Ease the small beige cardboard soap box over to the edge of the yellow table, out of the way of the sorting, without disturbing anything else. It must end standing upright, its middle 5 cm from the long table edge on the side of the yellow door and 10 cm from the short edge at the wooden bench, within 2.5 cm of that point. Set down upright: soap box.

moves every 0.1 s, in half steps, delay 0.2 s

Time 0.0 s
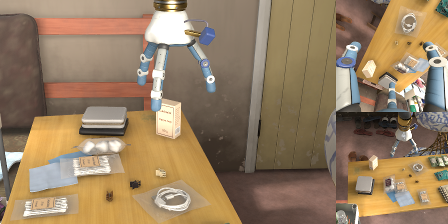C522 R500564439500600500403500477142t500418647i571541647m429541647e555448409

hold
R499502508500498500500t500506500i495497500m505497500
R500504523501494502500t500512500i490494500m510494500
R498508544501492502500t500511500i490494500m510494500
R498510560502490503500t500509499i491495499m509495499
R497516575502490503500t500506500i491495500m509495500
R497520588502488503500t500505500i490495500m510495500
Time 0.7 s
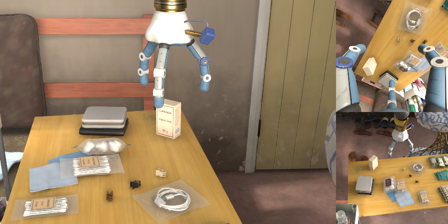C522 R500565446500600500404500473124t500430647i561535647m439535647e555450412

R496524596502488503500t500506500i491495500m509495500
R494528595504488502500t500507500i496498500m504498500
R497528588504488502500t500508500i497498500m503498500
R497530578504488505500t500498500i498498500m502498500
R497530565504488505500t500500501i493495500m507495500
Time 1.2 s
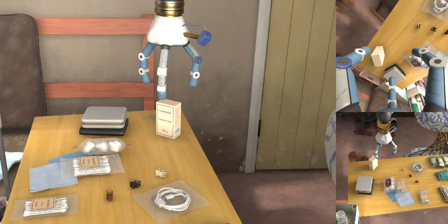C522 R498571469498600501407498462101t500439647i550529647m450529647e553461425

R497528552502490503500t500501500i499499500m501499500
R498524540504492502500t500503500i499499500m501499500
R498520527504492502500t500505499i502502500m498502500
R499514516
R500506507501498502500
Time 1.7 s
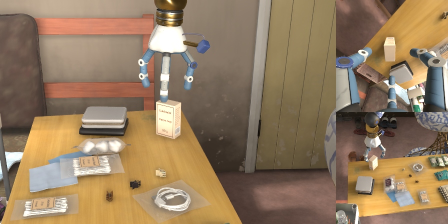C522 R498579484495600503411497454094t500442647i546526647m454526647e553473435

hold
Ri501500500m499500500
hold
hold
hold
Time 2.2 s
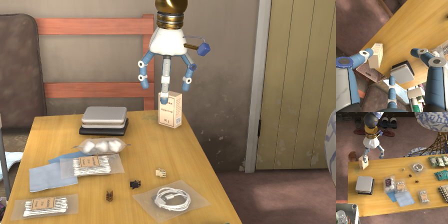C522 R497580485494600504412496452094t500445646i547527647m453527647e553475436

R501498512500502500500t500505500i496498500m504498500
R502496526500504500500
R503496543500504500500i496498500m504498500
R504496552500504500500t500500501i499500500m501500500
R504498555500504500500t500504500i495497500m505497500
R504500548500504500500t500502500i498499500m502499500
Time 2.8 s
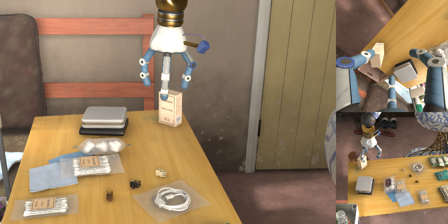C522 R498579490494600504411496454086t500449646i544526647m456526647e553478438

R502504536501504502500i497498500m503498500
R502506526501504502500i500499500m500499500
R503504513
hold
hold
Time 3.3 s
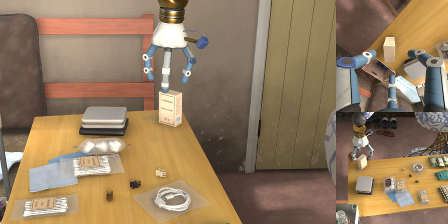C522 R498580501494600504410496457080t500452647i541524647m459524647e554488443

R500488500t500497500i502502500m498502500
R500478500t500492500i507505500m493505500
R500464500t500487500i512508500m488508500
R502456499t500488500
R502448499
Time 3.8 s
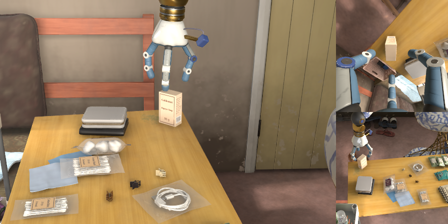C522 R499578502494600504410496458085t500449647i544525647m456525647e554487442

R503446498
R503450498i502501500m498501500
R505460496
R503468498
R503476498
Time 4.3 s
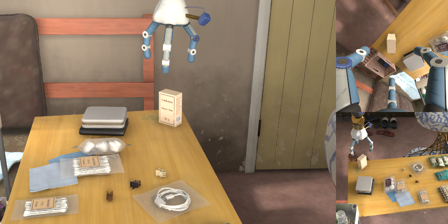C522 R499565502494600504410496458109t500437647i554531647m446531647e556480441

hold
R502496499
hold
hold
hold
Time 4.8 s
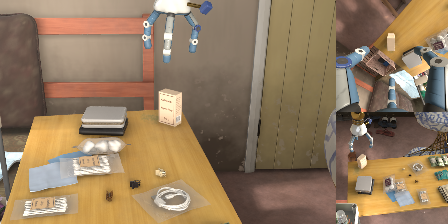C522 R500560501494600504410496458110t500437647i555532647m445532647e557477440

hold
hold
hold
hold
hold
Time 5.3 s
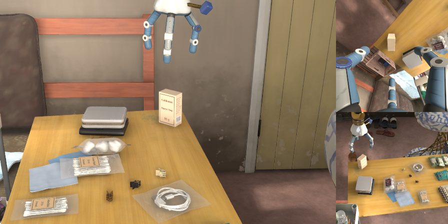C522 R500560501494600504410496458110t500437647i555532647m445532647e557477440

hold
hold
hold
hold
hold
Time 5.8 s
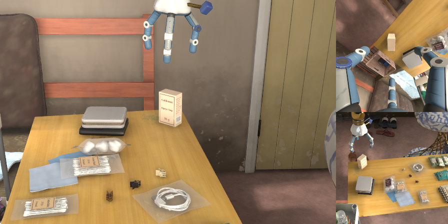C522 R500560501494600504410496458110t500437647i555532647m445532647e557477440

done
